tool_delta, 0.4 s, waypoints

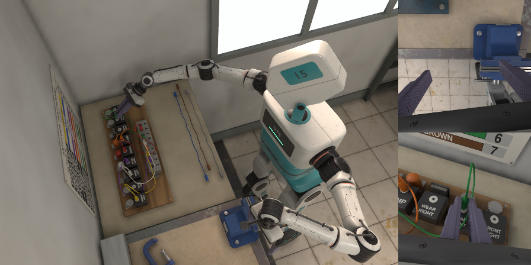R -462 1493 1059, -68 62 -39, -50 0 86, 12. L 197 1296 369, 0 100 0, -45 0 89, 128. Base. Camera 1576, -2 85 53, 100 2 0

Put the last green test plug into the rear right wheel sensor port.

R483499512500499500488 B500500500
